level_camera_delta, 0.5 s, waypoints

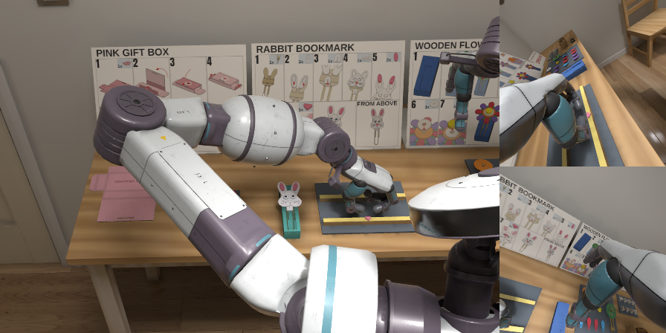R 461 756 1014, 0 100 0, 17 0 99, 119, tips 21 -14 152, 30 130 154, 6 130 155. L 279 1013 925, 0 100 0, -100 0 -9, 7, tips 24 -39 133, 26 -78 136, 9 -55 93. Base. Camera 1049, -1 68 73, 100 1 0

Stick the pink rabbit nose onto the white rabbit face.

R500500500 L500507495500500500499t500500500i500500500m500500499
